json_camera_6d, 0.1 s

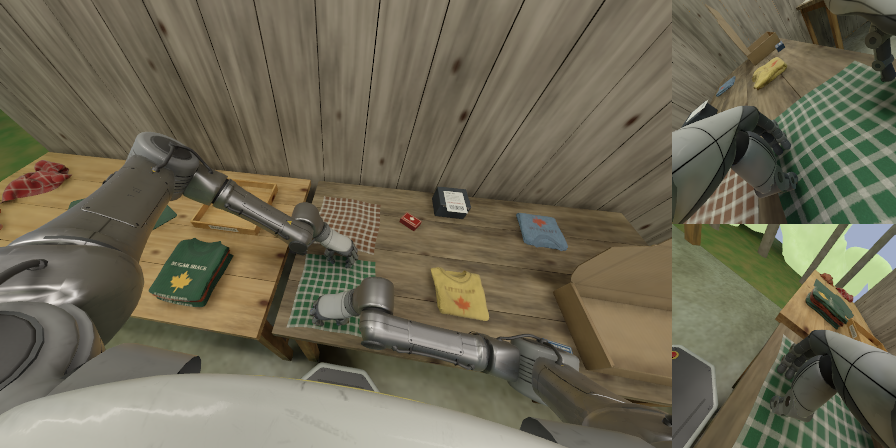R -16 292 672, 0 62 78, -99 -12 9, 36, tips 14 25 134, 25 77 135, 7 77 135, -11 78 131. L 15 136 795, 0 62 78, -99 -11 10, 36, tips 14 -25 134, 25 -77 135, 7 -77 135, -11 -78 131. Base. Head 9 52. Camera 733, 0 -62 -79
{"right": {"position": [-0.016, 0.292, 0.672], "rotation": [-0.148, 0.775, -0.615, -0.989, -0.116, 0.093], "gripper": 0.036, "thumb": [0.014, 0.025, 0.134], "index": [0.025, 0.077, 0.135], "middle": [0.007, 0.077, 0.135], "ring": [-0.011, 0.078, 0.131]}, "left": {"position": [0.015, 0.136, 0.795], "rotation": [-0.149, 0.775, -0.614, -0.989, -0.114, 0.096], "gripper": 0.036, "thumb": [0.014, -0.025, 0.134], "index": [0.025, -0.077, 0.135], "middle": [0.007, -0.077, 0.135], "ring": [-0.011, -0.078, 0.131]}, "base": [0.000, 0.000, 0.000], "head": [0.150, 0.900]}

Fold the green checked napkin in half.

{"right": {"position": [-0.017, 0.295, 0.675], "rotation": [-0.149, 0.775, -0.614, -0.989, -0.117, 0.092], "gripper": 0.036, "thumb": [0.015, 0.025, 0.134], "index": [0.025, 0.077, 0.135], "middle": [0.007, 0.077, 0.135], "ring": [-0.011, 0.078, 0.131]}, "left": {"position": [0.014, 0.138, 0.799], "rotation": [-0.149, 0.776, -0.613, -0.989, -0.115, 0.095], "gripper": 0.036, "thumb": [0.015, -0.025, 0.134], "index": [0.025, -0.077, 0.135], "middle": [0.007, -0.077, 0.136], "ring": [-0.011, -0.077, 0.131]}, "base": [0.000, 0.000, 0.000], "head": [0.150, 0.900]}
